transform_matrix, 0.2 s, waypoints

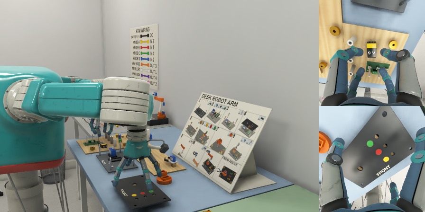R 319 -301 57, 1 0 -100, -100 1 -1, 126, tips 0 -73 123, 94 0 110, 0 72 124, -96 0 109. L 345 213 71, 1 1 -100, -59 -81 -1, 50, tips 0 31 123, 32 0 123, 0 -31 123, -31 0 123. Base. Camera 5 -1112 450, 42 89 -19, 90 -43 -1
right matrix: -0.012 -1.000 0.006 0.319 -1.000 0.012 0.003 -0.301 -0.003 -0.006 -1.000 0.057; gripper: 0.126; thumb: 0.000 -0.073 0.123; index: 0.094 0.000 0.110; middle: 0.000 0.072 0.124; ring: -0.096 0.000 0.109
left matrix: 0.809 -0.587 0.006 0.345 -0.587 -0.809 0.011 0.213 -0.001 -0.012 -1.000 0.071; gripper: 0.050; thumb: 0.000 0.031 0.123; index: 0.032 0.000 0.123; middle: 0.000 -0.031 0.123; ring: -0.031 0.000 0.123
base: 0.000 0.000 0.000

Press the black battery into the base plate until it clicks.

right index: 0.095 0.000 0.109; middle: 0.000 0.073 0.123
left matrix: 0.809 -0.587 0.005 0.346 -0.587 -0.809 0.011 0.215 -0.002 -0.012 -1.000 0.030; gripper: 0.048; thumb: 0.000 0.029 0.123; index: 0.029 0.000 0.123; middle: 0.000 -0.029 0.123; ring: -0.029 0.000 0.123
base: 0.000 0.000 0.001
